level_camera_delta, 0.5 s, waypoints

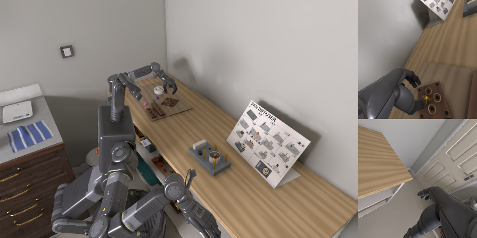R 79 849 479, 0 100 0, 87 0 -49, 96, tips 15 -12 123, 21 106 124, 4 106 125, -13 107 122, -28 104 102. L -76 926 1612, 1 100 -1, -99 1 15, 37, tips 15 -21 124, 24 -72 125, 6 -73 125, -10 -40 66, -22 -39 59. Base. Camera 1033, -1 59 81, 100 1 0

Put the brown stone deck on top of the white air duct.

R500500500t500500500 L497511509501499501501t500500500i500499500m500500500r500500500l500500500 B500500500
